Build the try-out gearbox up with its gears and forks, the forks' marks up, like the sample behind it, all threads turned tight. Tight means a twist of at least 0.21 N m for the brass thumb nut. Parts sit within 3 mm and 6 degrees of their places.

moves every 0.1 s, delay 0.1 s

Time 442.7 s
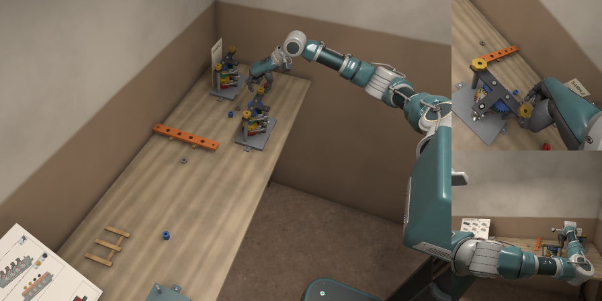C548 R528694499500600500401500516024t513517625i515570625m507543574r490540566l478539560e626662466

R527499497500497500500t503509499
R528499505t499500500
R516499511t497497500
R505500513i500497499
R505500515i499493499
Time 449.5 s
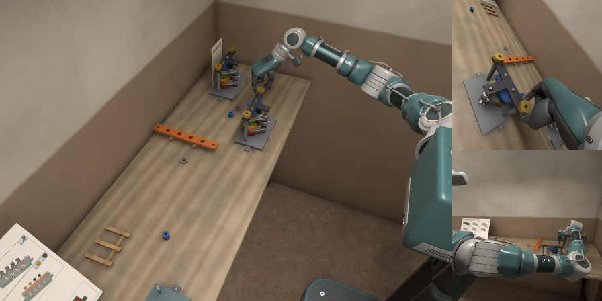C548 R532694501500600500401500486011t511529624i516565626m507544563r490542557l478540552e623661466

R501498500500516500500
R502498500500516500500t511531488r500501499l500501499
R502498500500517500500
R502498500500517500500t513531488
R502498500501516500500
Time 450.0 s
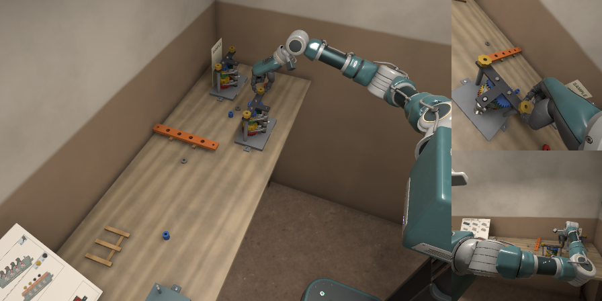C548 R531694501500600499401500514011t509529624i517564626m507545562r490543556l478542551e629661466

R502498500501516500500
R502498500500513500500t515531487i505468485
R502498500500509500500
R502498501500507500500
R502498501501506500500t517532487i505469486
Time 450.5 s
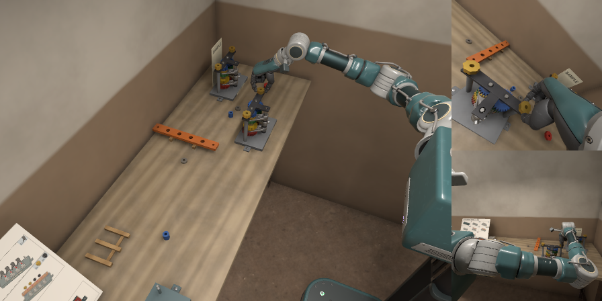C548 R531694500499600500406499533011t508528624i516564626m507545562r490543556l478542551e631660466

R503498501501506499500
R503498500500507499500t519533487i505470487
R502498500500507500500t518532487i504468486
R502498500501507500500
R503498500501507500500t520533486i505469486e500497501
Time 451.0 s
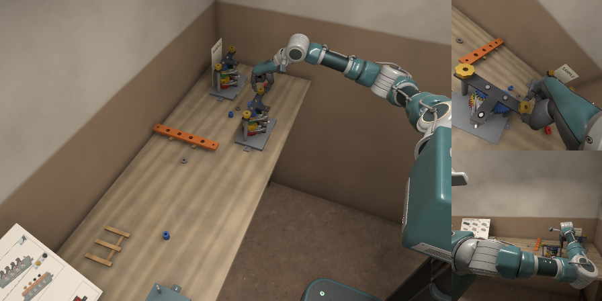C548 R531694501499600500409499542011t509528624i516564626m507545562r490543556l478542551e632660466

R501499498500498500500
hold
Rt520533486i505470487
hold
hold
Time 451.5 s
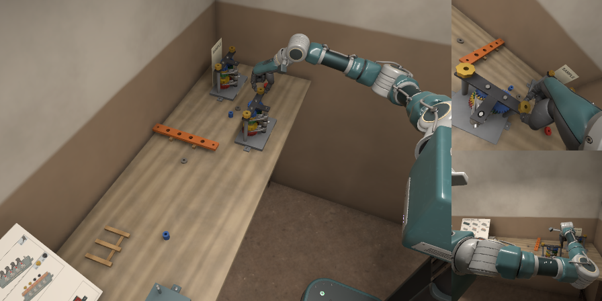C548 R531694501499600500408499540012t511528624i517564626m507545562r490543556l478542551e632660466

Rt510517495i501484495
Rt499500500i499500500
Rt499499500i499501500
Rt500498500i499501500
Rt501498500i499501500
Rt501497500i499501499
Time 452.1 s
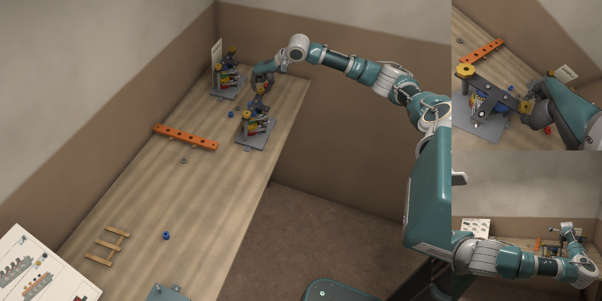C548 R531694500499600500409499541015t510526624i516567627m507545562r490543556l478542551e632660466

Rt502493500i499507499m500499504r500500503l501498502
Rt503494500i499508499m500498507r500499504l501497503
Rt503497500i499505499m499499508r500498507l501498505
Ri500501500m499500506
R501492499t501496500i500504500m500500505r500500503l500500503
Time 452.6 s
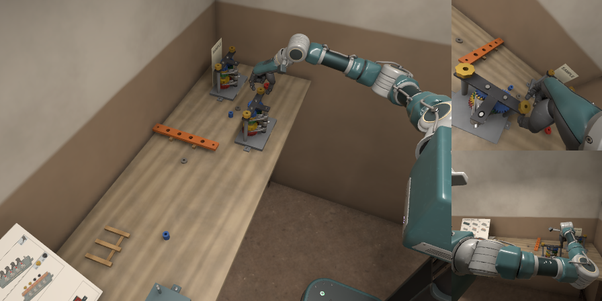C548 R531694501499600500409499541024t514520624i515575625m506543570r490541562l479539555e632660466

R502480499t501490500i500509500m500500503r500500502
R508467502t501490500i500509500m500500502r500500502l500500502
R519460507
R525459510r500500502l501500502
R525465509
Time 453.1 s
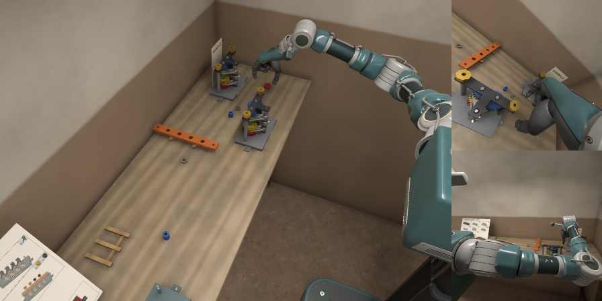C548 R536681503499600500409499541039t515510624i515584625m506544574r490541565l478539558e633655468

R519473507
R512483504
R506490502
hold
hold
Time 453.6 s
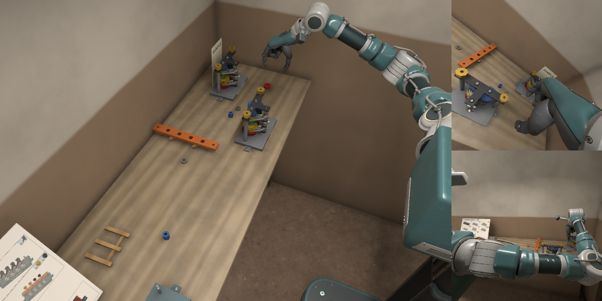C548 R543670507499600500409499541040t515509624i515584625m506544574r490541566l479539559e638650468

R501500498
hold
R501499498
hold
hold
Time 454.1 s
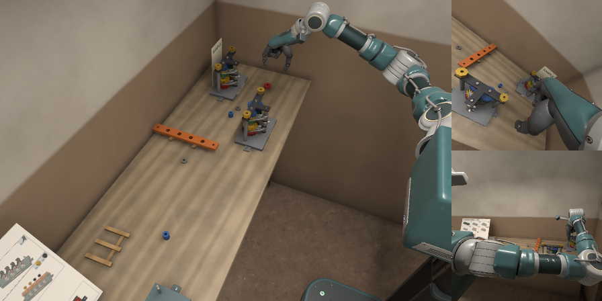C548 R543671506499600500409499541040t515509624i515584625m506544574r490541566l479539559e638649468

hold
hold
hold
hold
hold
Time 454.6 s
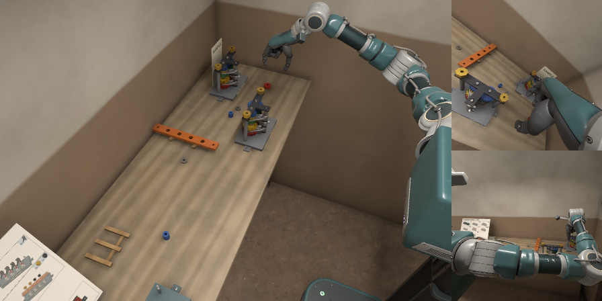C548 R543670506499600500409499541040t515509624i515584625m506544574r490541566l479539559e638649468

done
